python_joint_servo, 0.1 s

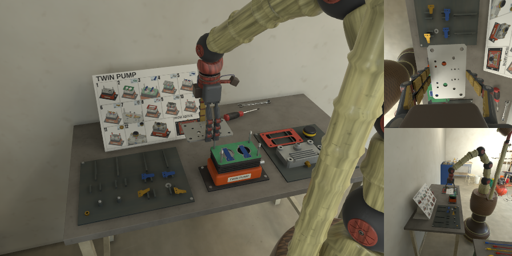R joints -26 7 27 93 0 52 -70, 523 242 994, 1 1 -100, 99 11 1, 95. Torso joints 175. Base. Camera -275 417 1582, 80 -12 -59, -15 -99 0
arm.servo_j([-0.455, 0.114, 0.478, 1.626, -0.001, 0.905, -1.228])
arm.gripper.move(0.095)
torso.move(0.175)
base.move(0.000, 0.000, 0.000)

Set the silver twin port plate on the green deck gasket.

arm.servo_j([-0.384, 0.028, 0.495, 1.714, -0.006, 0.893, -1.295])
arm.gripper.move(0.085)
